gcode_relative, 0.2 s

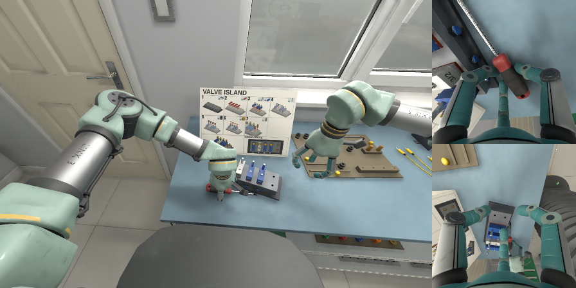R 463 -272 946, 0 0 -100, -84 54 0, 52, tips 0 -34 147, 30 17 146, -29 17 147. L 451 6 793, 20 -2 -98, -97 10 -20, 29, tips 0 30 147, 13 -9 146, -18 -12 145. Base. Head 5 46. Camera 107 5 1393, 69 6 -72, 8 -100 0

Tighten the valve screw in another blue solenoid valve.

T2 G91 G1 X0.0 Y0.0 Z3.8 A0.0 B0.0 C0.0 S13.9
